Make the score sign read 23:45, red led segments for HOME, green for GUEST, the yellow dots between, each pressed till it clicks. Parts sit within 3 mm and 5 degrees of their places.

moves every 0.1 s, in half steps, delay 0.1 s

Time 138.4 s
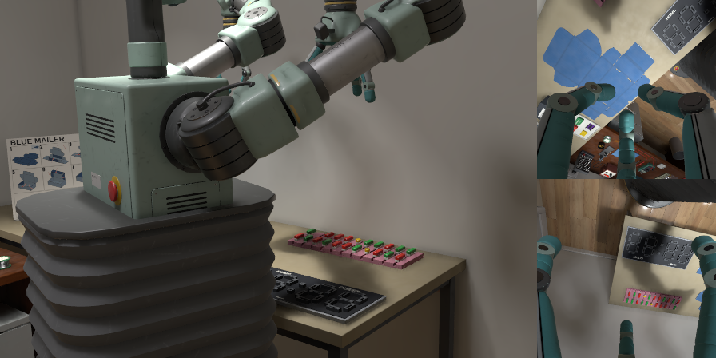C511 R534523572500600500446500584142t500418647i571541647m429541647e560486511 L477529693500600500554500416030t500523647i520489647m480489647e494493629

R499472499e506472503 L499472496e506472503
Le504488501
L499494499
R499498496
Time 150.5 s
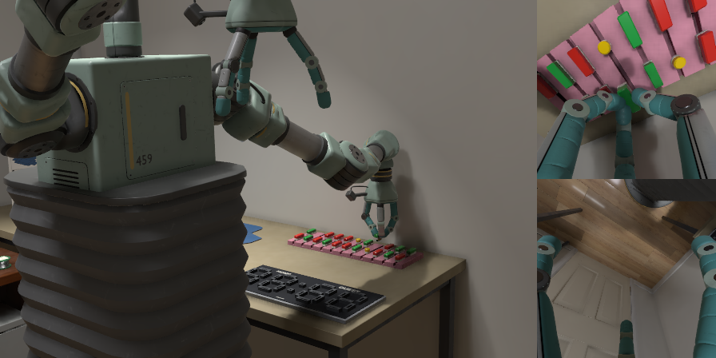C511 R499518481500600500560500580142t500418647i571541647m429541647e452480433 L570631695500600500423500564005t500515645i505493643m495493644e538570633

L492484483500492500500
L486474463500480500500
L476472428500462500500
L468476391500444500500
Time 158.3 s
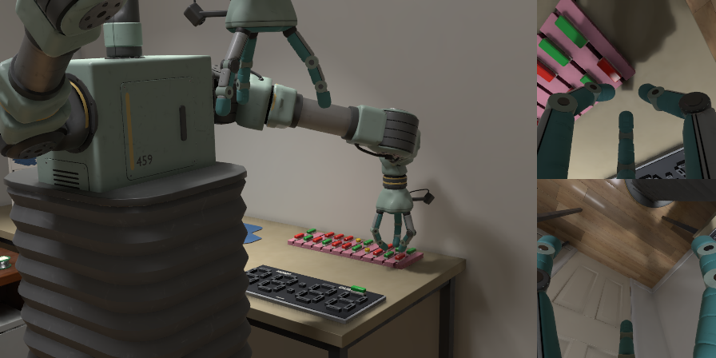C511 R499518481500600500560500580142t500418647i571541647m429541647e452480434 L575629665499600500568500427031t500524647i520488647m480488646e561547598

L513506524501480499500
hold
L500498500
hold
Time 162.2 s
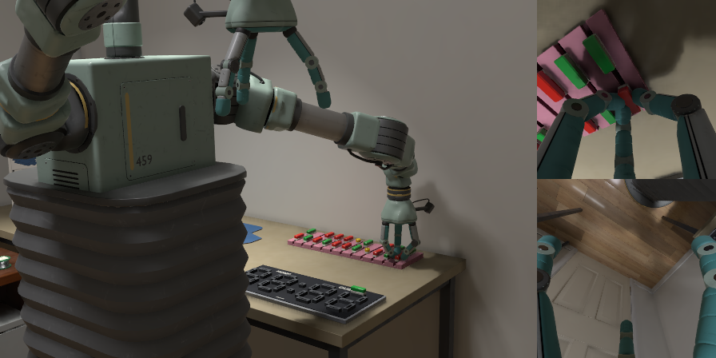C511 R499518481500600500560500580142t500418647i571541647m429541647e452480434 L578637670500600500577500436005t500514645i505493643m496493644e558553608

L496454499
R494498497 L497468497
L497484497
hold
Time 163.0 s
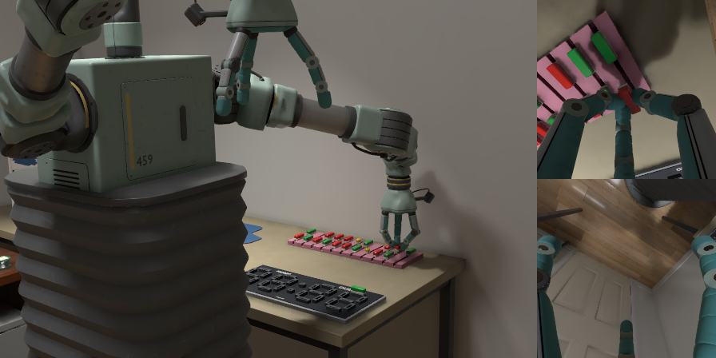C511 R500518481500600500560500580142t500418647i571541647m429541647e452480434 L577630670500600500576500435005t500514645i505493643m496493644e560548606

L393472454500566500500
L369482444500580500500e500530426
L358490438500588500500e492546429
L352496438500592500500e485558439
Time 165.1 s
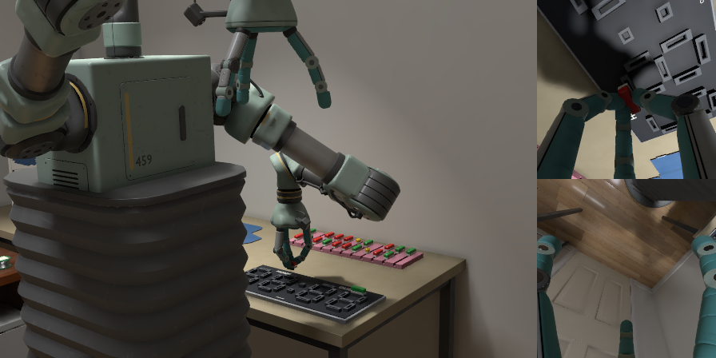C511 R499518481500600500560500580142t500418647i571541647m429541647e452480434 L508631640500600500438500422005t500514645i505493643m496493644e549576584

L499518499500502500500
L497514500
L497512500
L497510500
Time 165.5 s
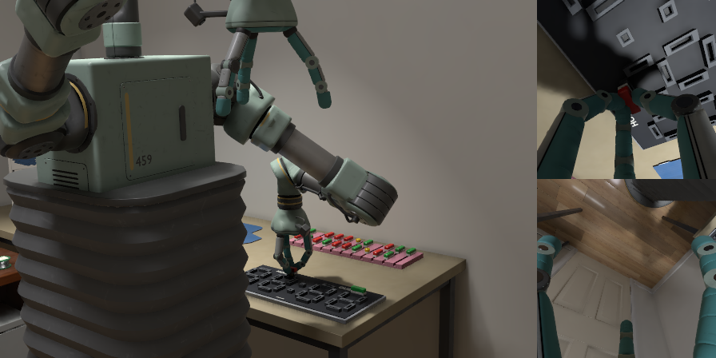C511 R499518481500600500560500580142t500418647i571541647m429541647e452480434 L508634640500600500437500422005t500514645i505493643m496493644e547578583

hold
hold
hold
hold
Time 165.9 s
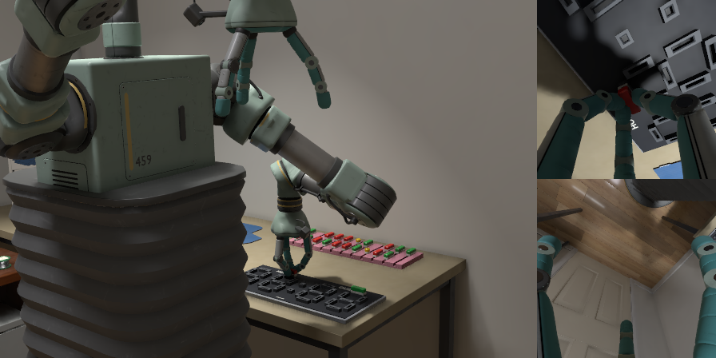C511 R499518480500600500560500580142t500418647i571541647m429541647e452480434 L508635640500600500437500423005t500514645i505493643m496493644e546579583

hold
L497498500
L497504500
L497514500
L497524500
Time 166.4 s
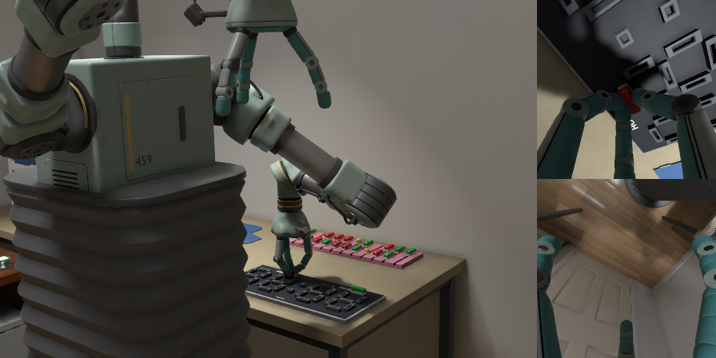C511 R499518480500600500560500580142t500418647i571541647m429541647e452480434 L508636640500600500437500422005t500514645i505493643m496493644e546579583

L497532500
L497534500
L499534501
L499524501i466524461
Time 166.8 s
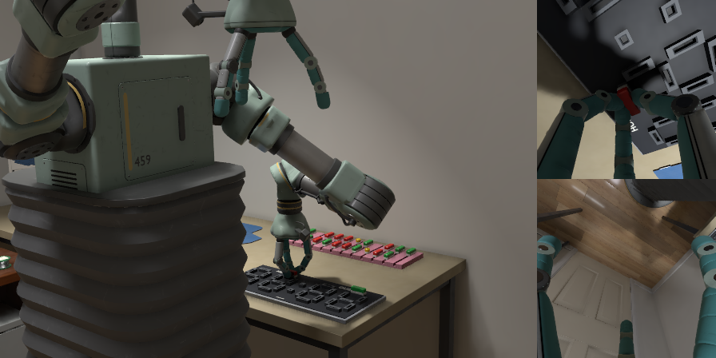C511 R499518480500600500560500580142t500418647i571541647m429541647e452480434 L508637640500600501437501422004t500514644i505492643m496493643e546580582

L500510503
L500500503t500466475
L500496503
L499494501
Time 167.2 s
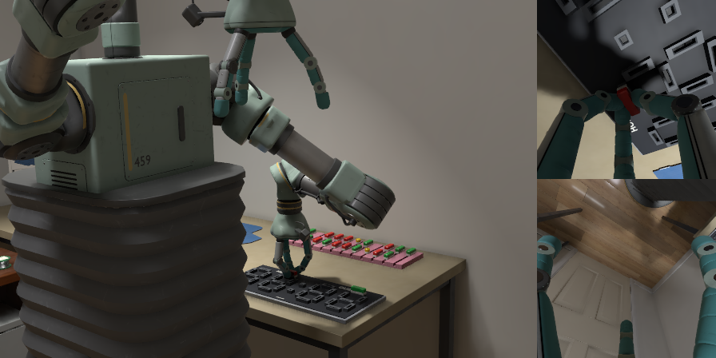C511 R499518480500600500560500580142t500418647i571541647m429541647e452480434 L508636640500600500437500422005t500514644i505492643m496493644e546579582

hold
L499494501501500499500t500465474
hold
hold
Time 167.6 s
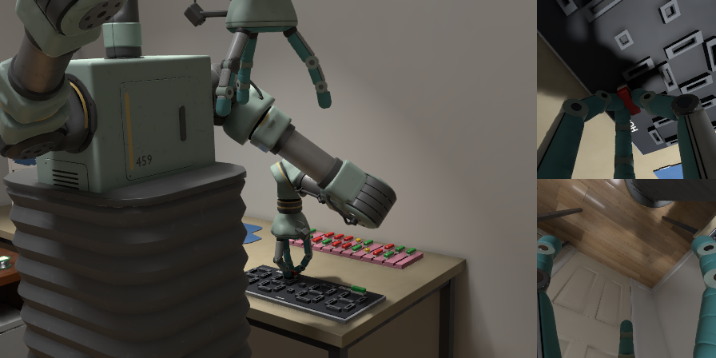C511 R499518481500600500560500580142t500418647i571541647m429541647e452480434 L508636640500600500437499422005t500514644i505493643m496493644e546579582

hold
L497498503t500480489i480514483m521515482
Lt500499500i499500500m501500500
Lt500501500i501499500m499499500
L499494501t500502500i501499500m498499500
L499478501t500503499i502499499m498499499
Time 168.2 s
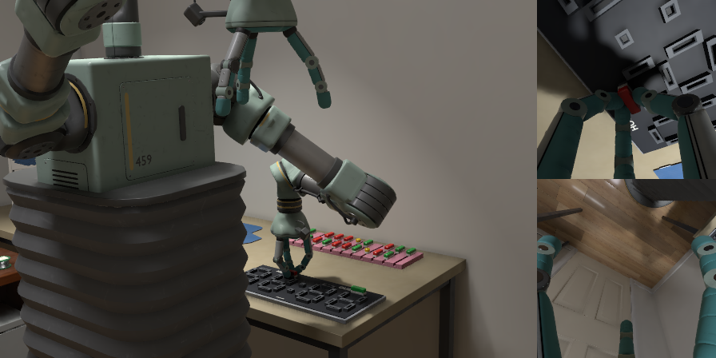C511 R499518480500600500560500580142t500418647i571541647m429541647e452480434 L508636640500600500437500422009t500516646i507492644m495491645e546579583

L500460503500502500500t500506500i507497501m491496500
L511452511500510500500t500508500i509497502m489497501
L528456523500522500500t500506501i509498503m489498502
L562468546500542500500t500501501i507499502
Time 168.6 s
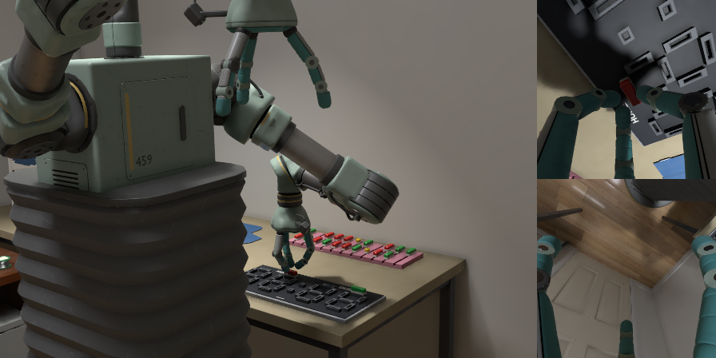C511 R499518481500600500560500580142t500418647i571541647m429541647e452480434 L509631641500600500436500423021t500523645i512489644m488489645e548577584

L590480568500562500500m496500501e497504514
L614490587499578499500e493512527
L624496594499584499500i502500500
L628498598499588499500
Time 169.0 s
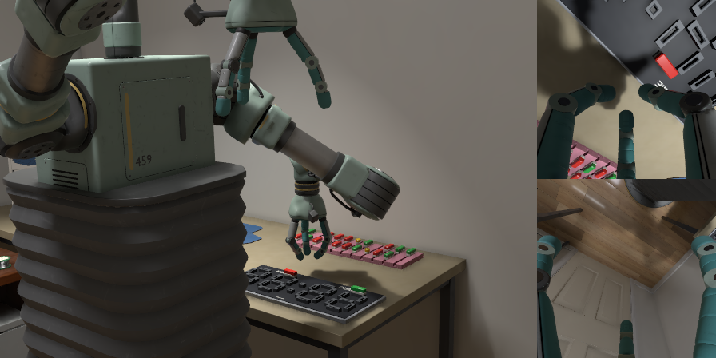C511 R499518480500600500560500580142t500418647i571541647m429541647e452480434 L522628650500600500416500445029t500524646i519488646m481489646e548576587

L629498597501588499500
L631496598501590499500
L631496598501590499500
L631496598500590497500
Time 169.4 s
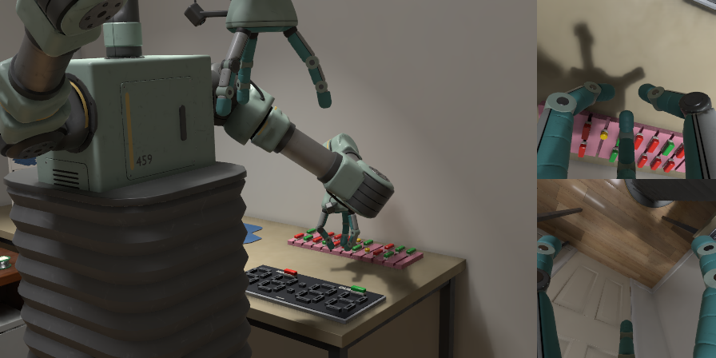C511 R500518481500600500560500580142t500418647i571541647m429541647e452480434 L543628666499600499400499492030t500524646i520489646m480489646e547577598

L628498598500588497500
L621504591501582496500
L607510583501572496500
L579514560500554497500
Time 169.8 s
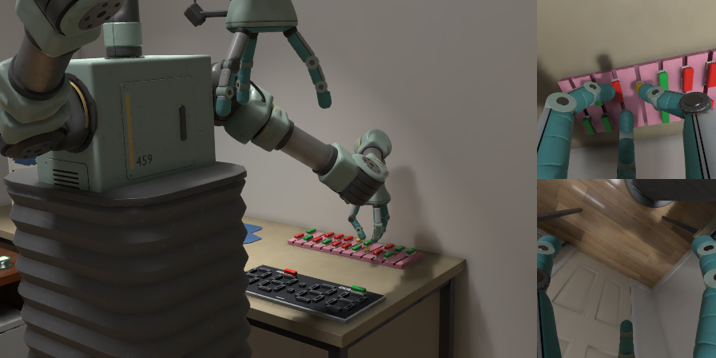C511 R500518481500600500560500580142t500418647i571541647m429541647e452480433 L565628682499600499409499541030t500524646i520489646m480489646e544574616

L549514539500536497500
L524508519
hold
hold
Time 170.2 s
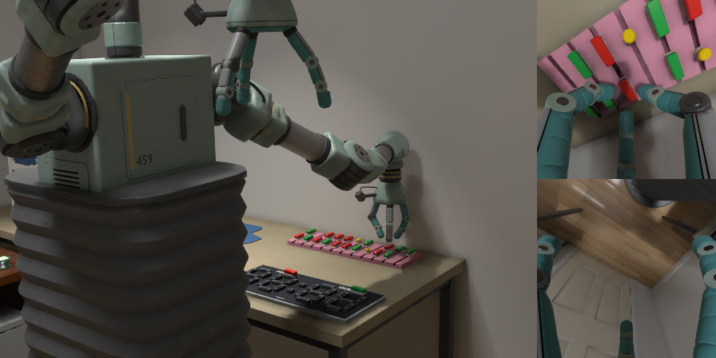C511 R499518481500600500560500580142t500418647i571541647m429541647e451481433 L575631690499600499422499563030t500524646i520489646m480489646e541570630

L499496499
hold
hold
L497516497
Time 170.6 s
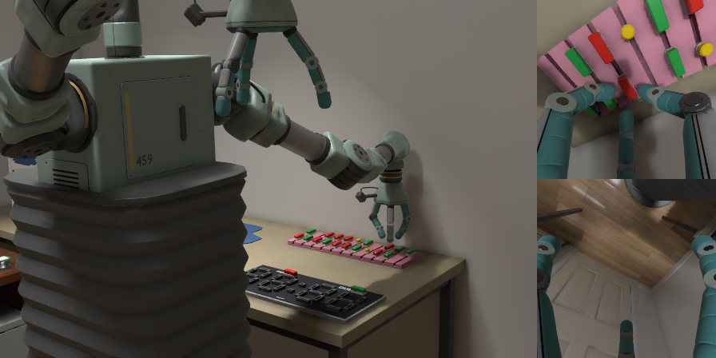C511 R499518480500600500560500580142t500418647i571541647m429541647e451481433 L576631691499600500423500563030t500524646i520489646m480489646e540570630

L499532496
L497538494
L499530496
L497516497
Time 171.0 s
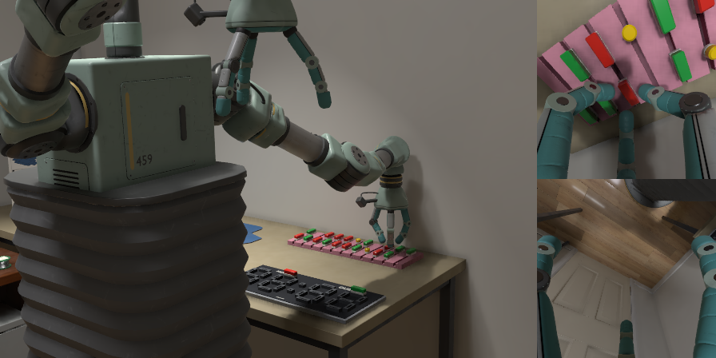C511 R499518481500600500560500580142t500418647i571541647m429541647e452480433 L576635690500600500423500563030t500524646i520489646m480489646e539571631

hold
hold
hold
hold
hold
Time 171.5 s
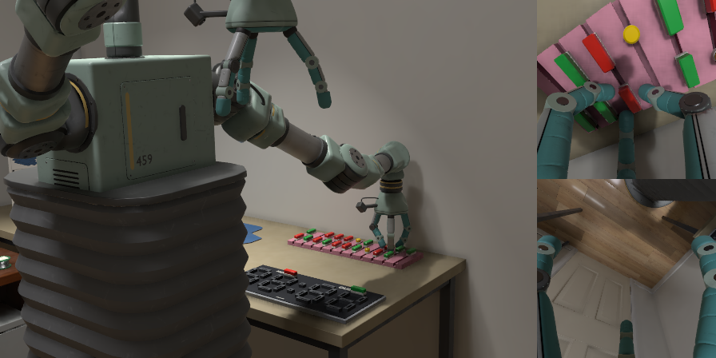C511 R499518481500600500560500580142t500418647i571541647m429541647e452480433 L576638690500600500422500563030t500524646i520489646m480489646e538572632

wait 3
Lt500495500i497502500m504502500
hold
Li497502500m504502500
Lt500495500i496502500m504503500
Lm504503500
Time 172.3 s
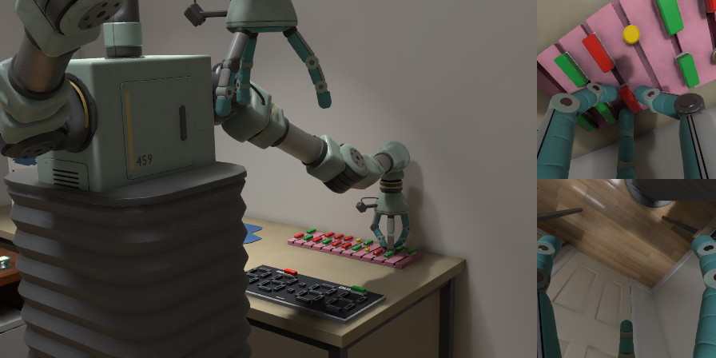C511 R499518481500600500560500580142t500418647i571541647m429541647e452480433 L576638690500600500422500563022t500519646i517490646m484491647e538572631

Lt500495500i496502500m504503500
Lt500501500i496502500m500500499
Li496503500m500500499
Li495503500
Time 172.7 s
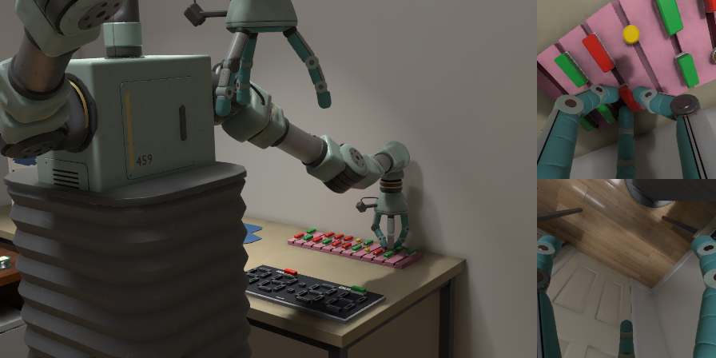C511 R499518481500600500560500580142t500418647i571541647m429541647e452480433 L576637690500600500422500563018t500517647i514491647m486491647e538572631

hold
Lt500491496i491506494m509506495
Lt500475486i474516479m527516481
Lt500464475i463522461m538522464
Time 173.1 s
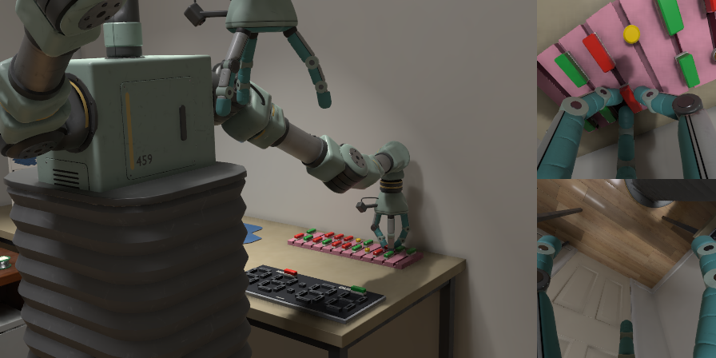C511 R499518481500600500560500580142t500418647i571541647m429541647e452480433 L576638690500600500422500563011t500517646i509493646m489493645e538572631

Lt500462471i466523459m534522461
L497498497i466523460m533522462
L497504497t500464473
L497506497t500465473
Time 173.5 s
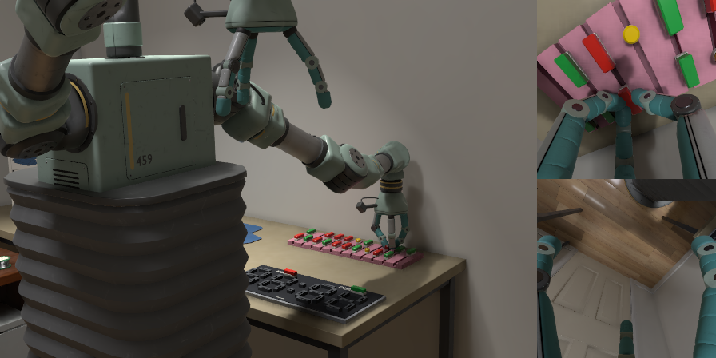C511 R499518481500600500560500580142t500418647i571541647m429541647e452480433 L576638690500600500422500563005t500514645i504493643m495493642e538572631

hold
L497494500
L497482500
L497466500
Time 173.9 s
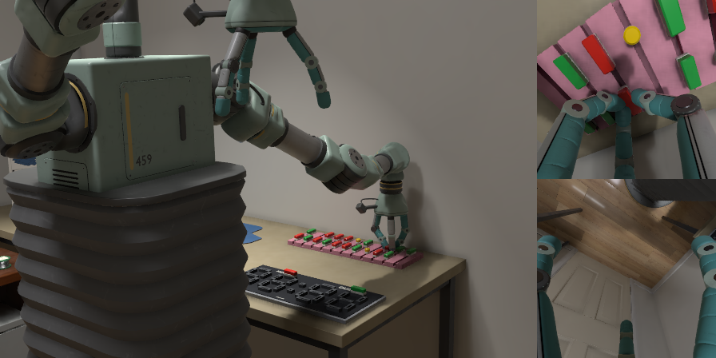C511 R499518480500600500560500580142t500418647i571541647m429541647e452480433 L576638690500600500422500563005t500514645i504493643m495493642e538572632

L497452500
L497454497
L496466499
hold
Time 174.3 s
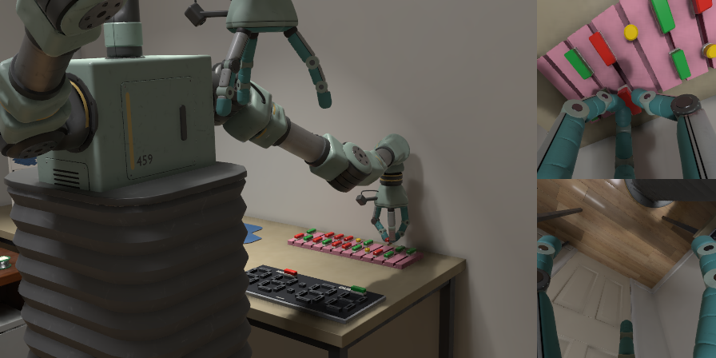C511 R500518481500600500560500580142t500418647i571541647m429541647e452480433 L576632690500600500422500563005t500514645i504493643m495493642e540571630

L497492500
hold
hold
L482484493500492500500
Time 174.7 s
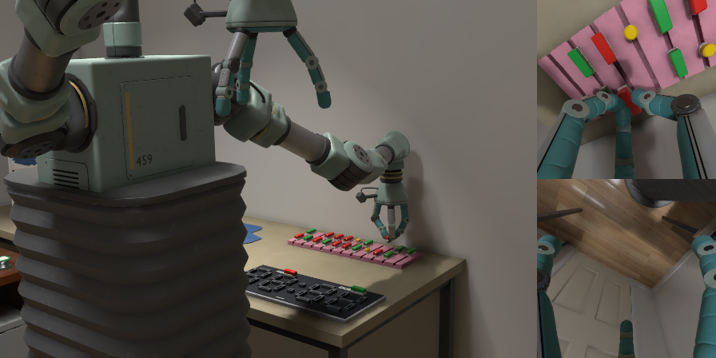C511 R499518481500600500560500580142t500418647i571541647m429541647e452480433 L576631690500600500422500563005t500514645i504493643m495493642e541570630

L462472484500480500500
L425468467500462500500
L391472453500444500500
L365484440500432500500
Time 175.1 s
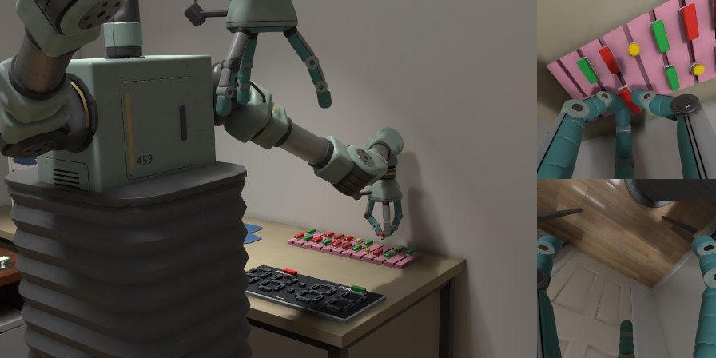C511 R500518481500600500560500580142t500418647i571541647m429541647e451480433 L570627687500600500415500553005t500514645i504493643m495493642e542572624

L351490434500424500500
L345496431499420501500
L345498431499420501500
L345500431497420503500e502514448
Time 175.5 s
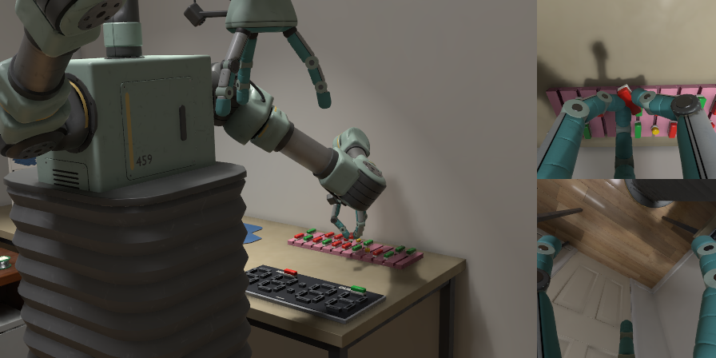C511 R499518480500600500560500580142t500418647i571541647m429541647e452480433 L546626677501600500401501513005t500514645i504493643m495493642e545577609

L346500433499420501500
L345498434499420501500
L345498434499420501500
L346498433499420501500
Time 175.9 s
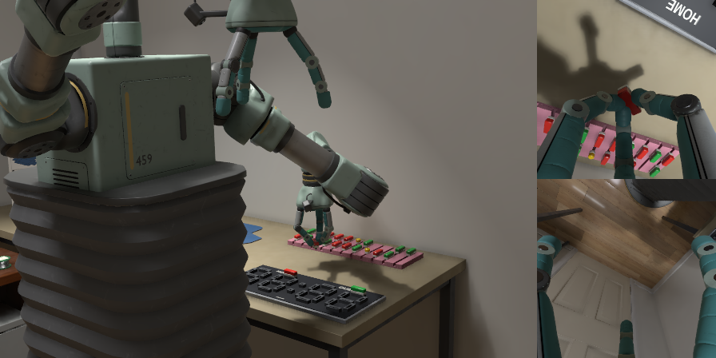C511 R499518481500600500560500580142t500418647i571541647m429541647e452480434 L522626666501600500405501469005t500514645i504493643m495493642e546578602

L352498435499422501500
L369504444499432501500
L396508457500446503500
L431512473500464503500
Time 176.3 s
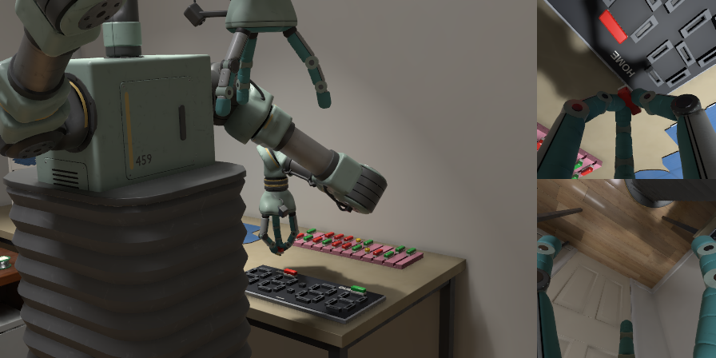C511 R499518480500600500560500580142t500418647i571541647m429541647e452480434 L499627655501600500426501433005t500514645i504493643m495493642e545578605

L463512486
hold
hold
L497500500
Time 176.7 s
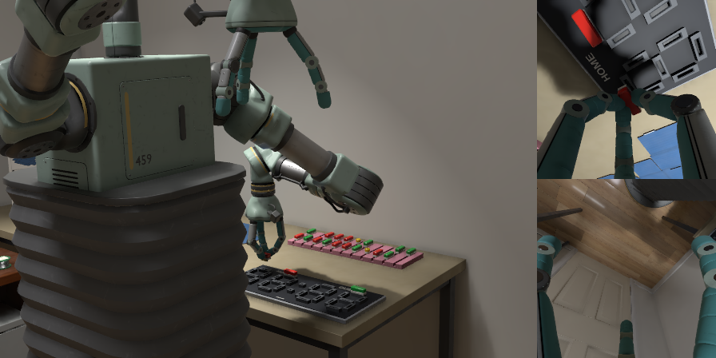C511 R499518481500600500560500580142t500418647i571541647m429541647e452480434 L493629653500600500434500425005t500514645i504493643m495493642e544579607

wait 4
L497498500
hold
hold
L497508500499498499500e496510493
L497516500
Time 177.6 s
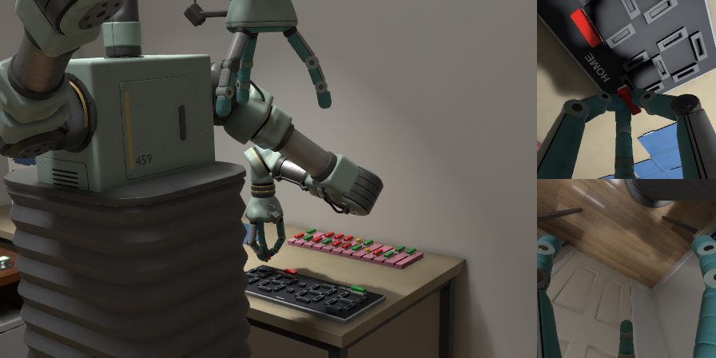C511 R499518481500600500560500580142t500418647i571541647m429541647e452480434 L492629653500600500434500425005t500514645i504493643m495493642e544579607

L497524500500496500500
L499524501
L499520501
L497516500
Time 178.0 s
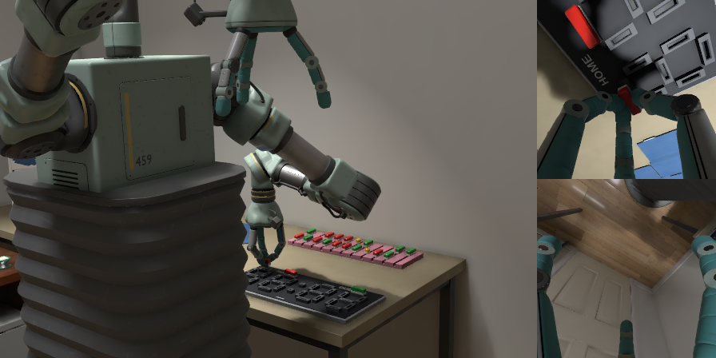C511 R499518481500600500560500580142t500418647i571541647m429541647e452480434 L492633653500600500436500424005t500514645i504493643m495493642e542582606

L497512500
L497510500
L497508500
hold
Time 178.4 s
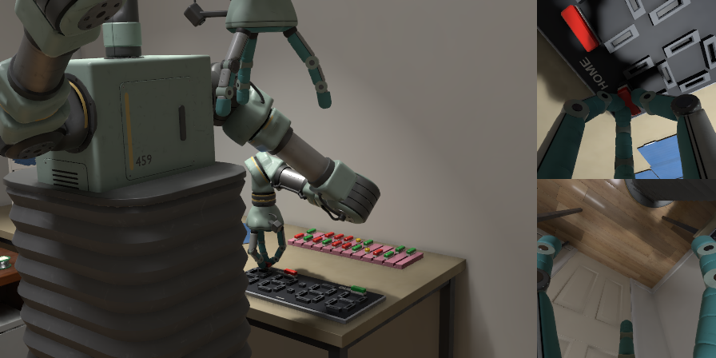C511 R499518480500600500560500580142t500418647i571541647m429541647e452480434 L493635653500600500436500423005t500514645i504492643m495492642e542583605

hold
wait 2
L497510500
L497520500
L497530500
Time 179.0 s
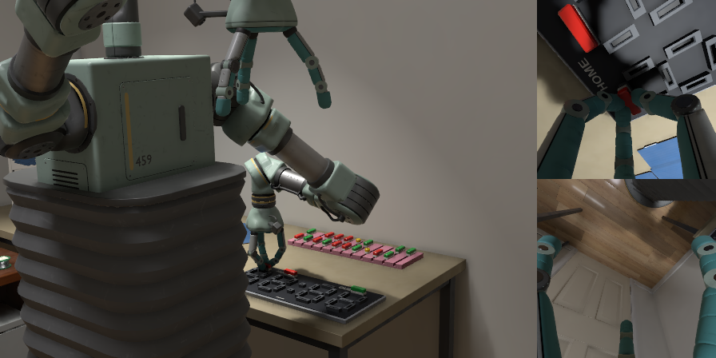C511 R499518480500600500560500580142t500418647i571541647m429541647e452480434 L493636653500600500436500423005t500514645i504492643m495492642e541583604

L497538500m532524463
L499536501t500466474
L499532501m532524464
L500518503t500467476
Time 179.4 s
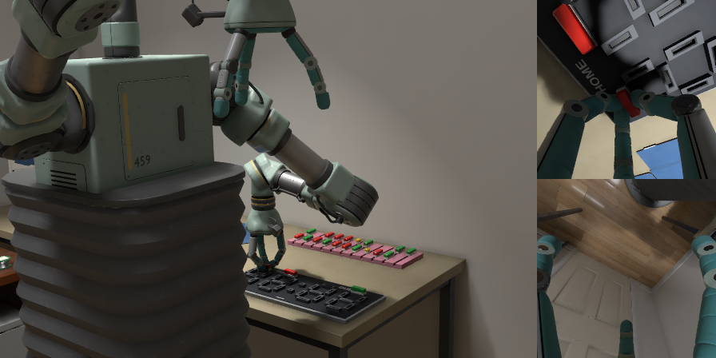C511 R499518479500600500560500580142t500418647i571541647m429541647e452480434 L492637653500600501436501423005t500512643i504492643m496491641e541584604

L500506503
L500498503
L500494503
Lt500467475
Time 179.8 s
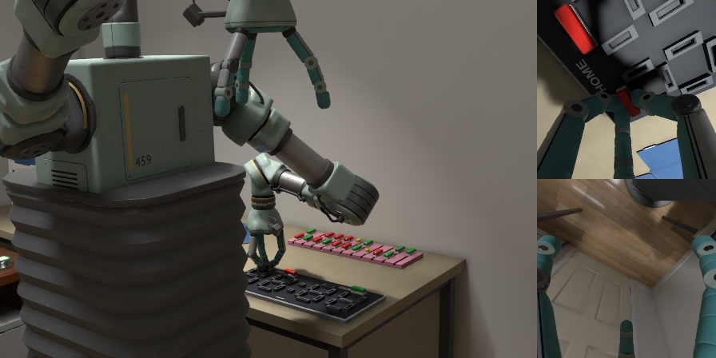C511 R499518480500600500560500580142t500418647i571541647m429541647e452480434 L492636653500600500436500423005t500513644i504492643m495492642e541584604

hold
Lm532524463
hold
hold
Lt500473482i472520472m527520474
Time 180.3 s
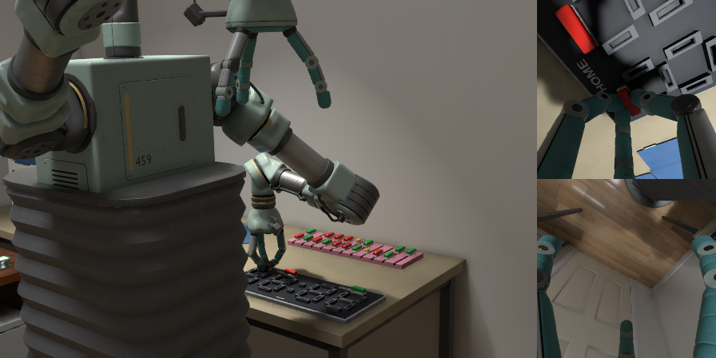C511 R499518480500600500560500580142t500418647i571541647m429541647e452480434 L492636653500600500436500423006t500514644i505492643m495492642e541583604

L497498503t500490495i489508492m510508493
Lt500501500i501500500m499500500
L497494503t500502500i501499500m499499500
L499478501t500502500i502498500m498498500
L500460503500502500500t500503500i503498500m497498500
L514450506500508500500t500506501i509497501m492498502
L534454512499518499500t500507501i510498502m491498503
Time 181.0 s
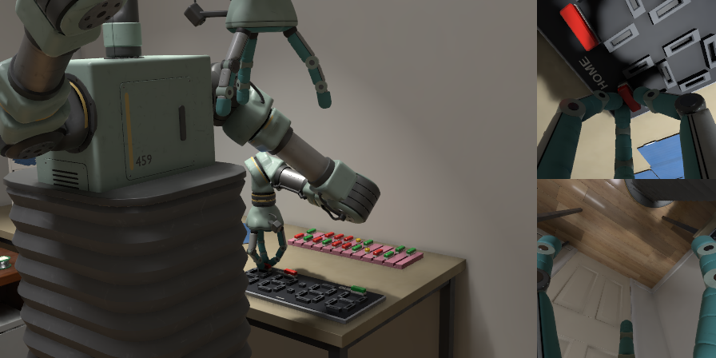C511 R499518481500600500560500580142t500418647i571541647m429541647e452480434 L493634653500600500436500424013t500518645i507490644m492490643e542582605

L571468523499536499500t500504501i510499502m491499503
L603480536499552499500t500501501m494499502
L631490548500566500500i504500501m496500501
L644496552500572500500
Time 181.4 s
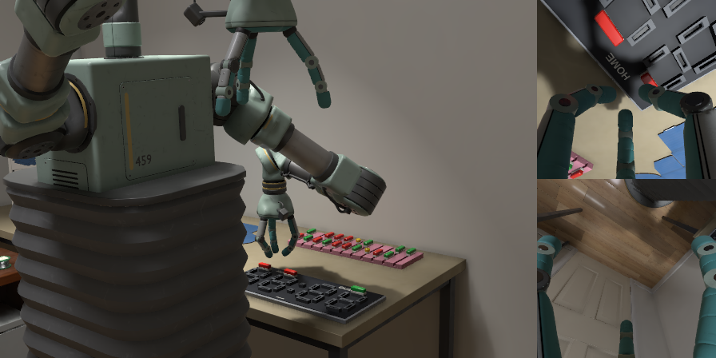C511 R499518481500600500560500580142t500418647i571541647m429541647e452480434 L502628656500600500424500435028t500524646i518488646m482489646e545579604

L650498555501576499500e500504477
L650498555500576497500e497504494
L650496555500576497500
L648496553500576497500
